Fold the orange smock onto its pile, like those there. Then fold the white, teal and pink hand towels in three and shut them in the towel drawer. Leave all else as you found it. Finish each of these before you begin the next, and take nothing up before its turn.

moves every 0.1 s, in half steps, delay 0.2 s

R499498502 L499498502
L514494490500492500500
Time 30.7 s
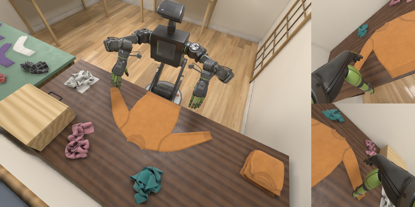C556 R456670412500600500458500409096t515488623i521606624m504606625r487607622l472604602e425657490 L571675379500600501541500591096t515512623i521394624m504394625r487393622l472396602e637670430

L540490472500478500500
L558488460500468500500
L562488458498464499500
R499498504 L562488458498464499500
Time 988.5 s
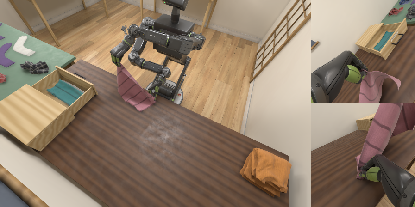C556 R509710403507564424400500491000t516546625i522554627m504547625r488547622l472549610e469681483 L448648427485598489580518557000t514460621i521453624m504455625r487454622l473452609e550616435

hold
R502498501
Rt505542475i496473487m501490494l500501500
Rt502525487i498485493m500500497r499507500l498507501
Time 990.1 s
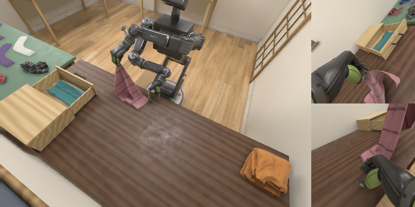C556 R509710403507564424400500491030t515524624i521570625m504569626r488570621l472572609e469681483 L448648427485598489580518557000t514460621i521453624m504455625r487454622l473452609e550616435

hold
hold
hold
hold
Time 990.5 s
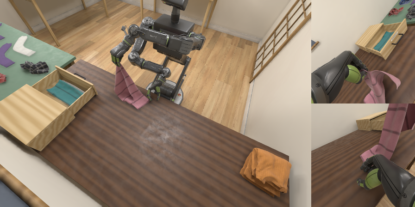C556 R509710403507564424400500491030t515524624i521570625m504569626r488570621l472572610e469681483 L448648427485598490580518557000t514460621i521453624m504455625r487454622l473452609e550616435

hold
R505492513t500495500i500505500m500506499r500506500l500505500
R510486527t500493500i500507500m500507499r500507500l500507500
R508480540498498499500
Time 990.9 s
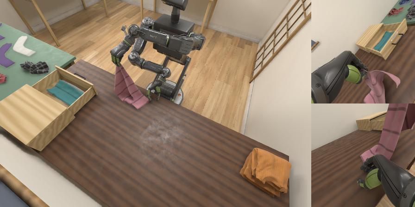C556 R510709404507564424400500491032t515523624i521570625m504570626r488570621l472573610e469681483 L448648427485598490580518557000t514460621i521453624m504455625r487454622l473452609e550616435

R505476548496498499500m500503500e485514514
R500472552496500499500e489530522
R496470554496500499500e492540529
R484474553494500501500e486544537
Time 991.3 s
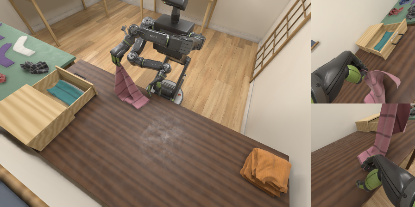C556 R511705412508563423400500490044t515517624i521576625m504576625r488576621l472579610e467683485 L448648427485598490580518557000t514460621i521453624m504455625r487454622l473452609e550616435

R473478552494502501500e481544540
R466482552494502501500e476538544
R465482549493500500500e480546552
R462482549493500500500e484550560
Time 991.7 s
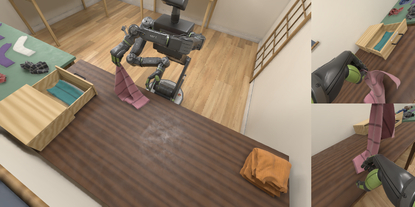C556 R505700424507560420400500491044t515517624i521576625m504576625r488576621l472579610e462694495 L448648427485598490580518557000t514460621i521453624m504455625r487454622l473452609e550616435

R462484549494500498500e485544558
R464482550494500498500e480532555
R464484550494500501500e478524551
R463484548494500501500e478520551
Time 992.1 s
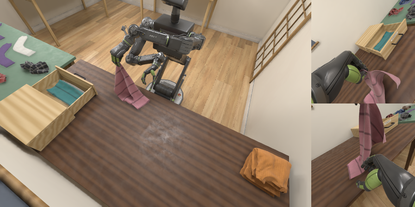C556 R498697434508557418400501490044t515517624i521576625m504576625r488576621l472579610e460701504 L448648427485598490580518557000t514460621i521453624m504455625r487454622l473452609e550616435

R466484544494500501500e484524553
R479488529e494516535
hold
hold
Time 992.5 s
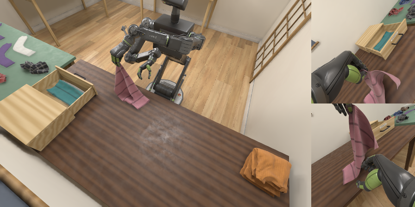C556 R490693444508553416401500490044t515517624i521576625m504576625r488576621l472579610e455707517 L447648427485598489580518557000t514460621i521453624m504455625r487454622l473452609e550617435

hold
hold
hold
hold
R489498509493512500500t500497500i500503500m500503500r500503500l500503500 L503496500502490497500
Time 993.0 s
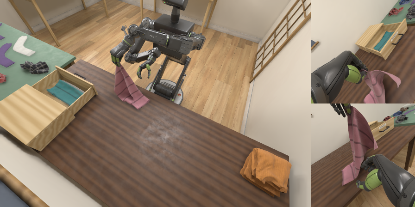C556 R490693444508553416400500490044t515517624i521576625m504576625r488576621l472579610e455707517 L448648427485598489580518557000t514460621i521453624m504455625r487454622l473452609e550617435

R473498517490524500500e521526525 L504496498503482495500
R466500523489528502500e534536534 L503496500503478495500
R468500521487528501500e533534533 L503496500503476495500
R469498519487528501500e529528528 L504496498505476496500
